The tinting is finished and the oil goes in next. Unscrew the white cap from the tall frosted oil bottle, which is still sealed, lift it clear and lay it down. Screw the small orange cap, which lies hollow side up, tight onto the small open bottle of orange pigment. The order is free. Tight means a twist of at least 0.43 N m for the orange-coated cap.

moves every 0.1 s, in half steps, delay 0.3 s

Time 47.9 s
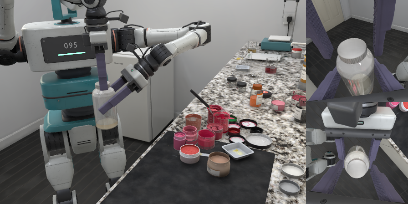C525 R457584461500600500520500402068e385502479 L451602459421556474469500595071e547558538

hold
hold
hold
hold
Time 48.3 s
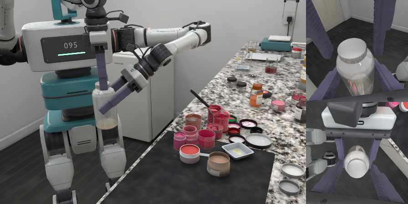C525 R457584461500600500520500402068e385502479 L451602459421556474469500595071e547558538

hold
hold
hold
hold
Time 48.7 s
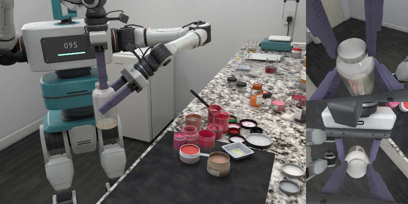C525 R457584461500600500520500402047e385502479 L451602459421556474469500595071e547558538

hold
R500500500500484500500
R500500500500468500500
R499500502500452500500
R499500502500438500500
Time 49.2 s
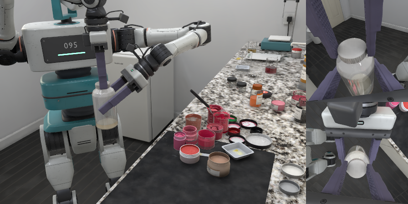C525 R457584460500600500523500403047e385502478 L451602458422556473467500594071e547558538

R498500499500416500500
R498500499500400500500 L499500502500510500500
R499500497500396500500
R501500498500396500500
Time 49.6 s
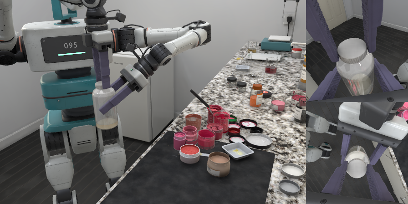C525 R457584461500600500563500422047e384504473 L451602459422556473467500594071e547558539

R501498498500398500500
R501498498500398500500
R501500498500398500500e498520479
R501500498500398500500
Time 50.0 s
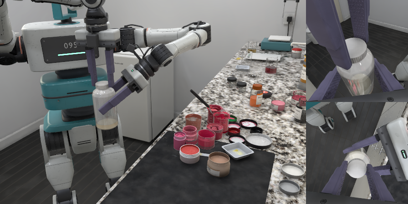C525 R457584461500600500600500491047e382510465 L452602459421556475470500595071e547558538

R502498501498398499500
R503498499500398500500
R503500499500398500500 L497500501
R503500499500398500500
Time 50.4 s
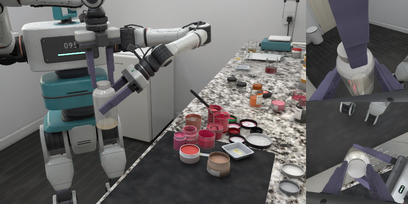C525 R457584461500600500576500564047e381515460 L452602459421556475470500595071e547559538

R502500501500396500500
R502500501501396498500e502520486
R504500501501398498500
R504498501500398500500
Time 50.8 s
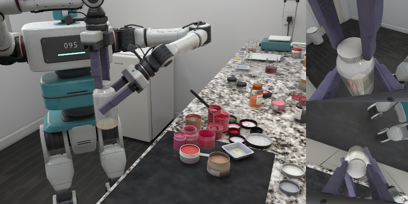C525 R456583460499600500508500600047e382521455 L452602459421555475470500595071e547559538

R503498503500398500500
R503500503500398500500
R503500503500396500500
R503500503500396500500
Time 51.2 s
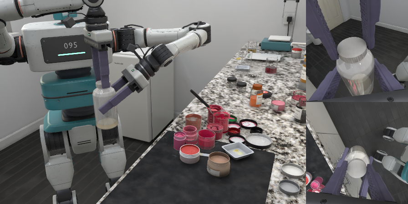C525 R456583460500600500435500576047e383526452 L452602459421555475470500595071e547559538

R503500503500398500500e506516494
R501498503500398500500
R501498504500396500500
R501500503500396500500e502502501
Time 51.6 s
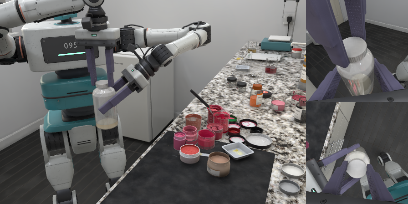C525 R457583460500600500400500507047e384531450 L452602459421556475470501595071e547559538

R501500503500396500500e499492504
R501498503502404501500
R499494502502442501500
R499492502500482500500
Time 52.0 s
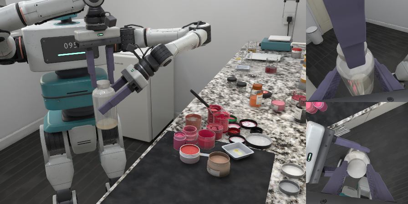C525 R457583460500600499426500433047e384532450 L451602459421556475470500595071e547558538

hold
R500498500
hold
hold
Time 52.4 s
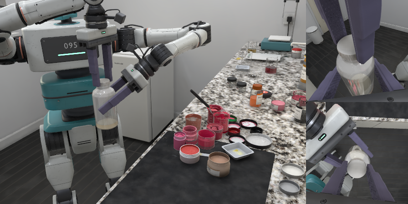C525 R457582461500600500445500417047e385533450 L451602459421556475470500595071e547558538

R500490500e498486506 L500500500500498500500
R499476502e498474512 L502500501
R499468502e497468516 L515498507500496500500
R500466500 L533498515500492500500
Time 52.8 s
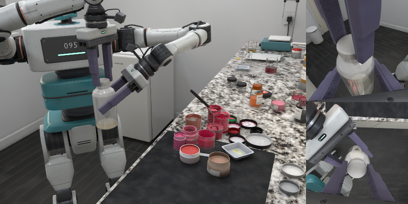C525 R457581460500600500445500417047e385531450 L451602459421556475469500595071e547558538

R501476498 L557496526500484500500
R503490497 L575496534500480500500
R509506490499500497500 L587494538500478500500
R514520481497500497500 L592492540502476501500
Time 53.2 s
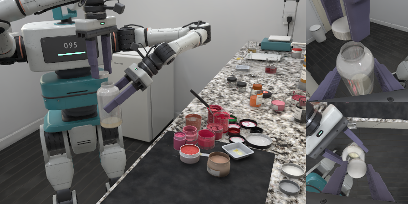C525 R457574460500600500445500417047e385526453 L459602462423556469462500593071e548560548

R522532471495500494500 L595490538502476501500
R530538465494500492500 L597488537500476500500
R531542462494500492500 L599484533500476500500e465526590
R531542462494500492500 L599482531500476500500
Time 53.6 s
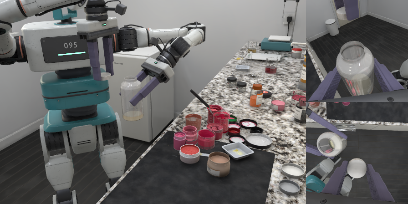C525 R460578456503600498445500417047e386529452 L479600470430556455446500584071e545564573

R533542462494500492500 L600482529500476500500
R533542462494500492500 L600482529502476501500
R533542462494500492500 L600482528502476501500
R531542462494500492500 L603482526500478500500e478518531
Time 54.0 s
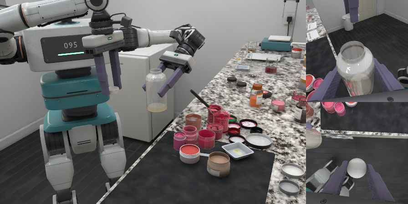C525 R467588448508599494445500417047e388534450 L501596478440556442431500572071e537569591

R531540462494500492500 L603484524501478498500
R533542462494500492500 L603486524501476498500
R533542462494500492500 L603488524500476500500
R533540462494500492500 L604490522500476500500
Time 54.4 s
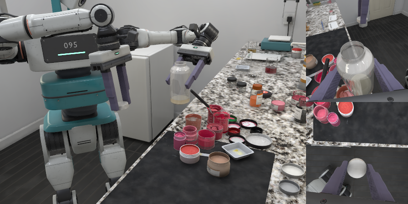C525 R474597439514599490445500417047e390540449 L524592484451556433419500559071e532572598

R533542462494500492500 L605496520500474500500e497504503
R533542462494500492500 L605502519500474500500e501508498
R533540462494500492500 L603512518500474500500
R535540463494500492500 L601520517501474498500
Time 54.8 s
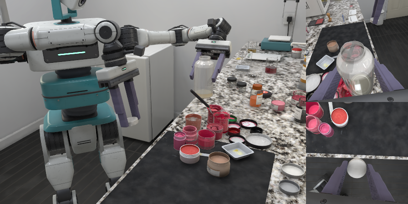C525 R482607431519597486445499417047e394546449 L547590489465556425409500543071e531572600

R533540462494500492500 L598534516501474498500
R530542465494500492500 L590546514500476500500
R523542474495500494500 L576558511500480500500
R516542482497500497500 L560566509501482498500e501512496
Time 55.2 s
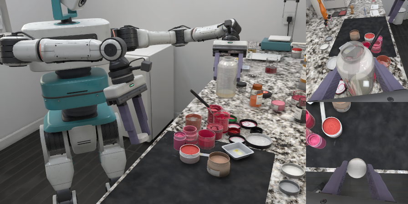C525 R489616422525595483445499416047e399553451 L570595493480556420403500524071e531572599

R509542490 L538566506501486498500
R503540497498500499500 L520560504
R500532500 L510546503
R500524500 L502530501500498500500
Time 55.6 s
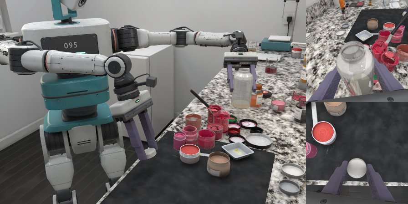C525 R493626418527594481445499416047e403559453 L584609495491556418401500511071e532574598

R498516499 L498518499
R498510499 L500508500
L500502500
hold
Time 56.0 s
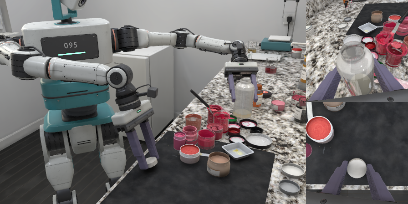C525 R493631418528594480445498416047e403562453 L585617495492556417400500510071e532574598

hold
R500502500500500500510 L500500500500500500531
R500502500500500500508
hold
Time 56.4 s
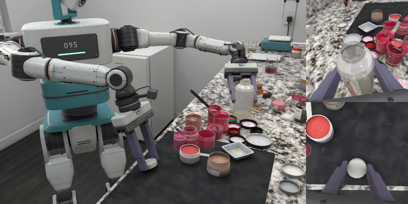C525 R493632418528594480445499416047e403562453 L585617495492556417400500510071e532574598

hold
hold
hold
hold
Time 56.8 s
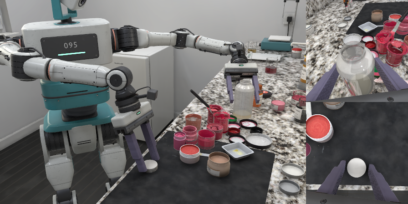C525 R493632418528594480445499417057e403563453 L585617495492556417400500510102e532574598

hold
R500486500 L501492511
R500472500 L501480523
R494450505499502497500 L503466539
R487432508499502496500 L505454552
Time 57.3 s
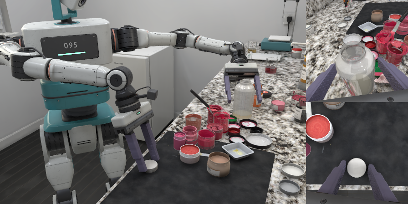C525 R493632418528594480445499416055e402562453 L585617496492556417400500510102e532574599

R476418516499504496500 L505442556e483498520
R470410522498506493500 L506438554e487500515
R467410525498506493500 L505436550e493492510
R467418523500504494500 L504436541e496492505
